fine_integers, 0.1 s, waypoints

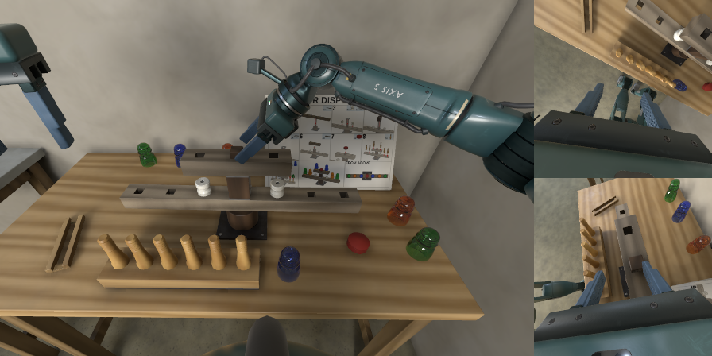R 529 48 270, 3 67 -75, 100 -3 1, 66. L 368 301 380, 0 -1 -100, 25 -97 1, 66. Base. Head 0 40. Camera 114 0 534, 76 0 -64, 0 -100 0
52857,4755,27022,-18308,-17764,-7083,6575,36832,30101,38033,31097,4000,-52,6621,0,0,0,4,6999

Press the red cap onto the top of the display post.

45567,-3893,27517,-19195,-17593,-6598,6575,36840,30071,38004,31135,4062,-114,6621,24,10,2,32,7017
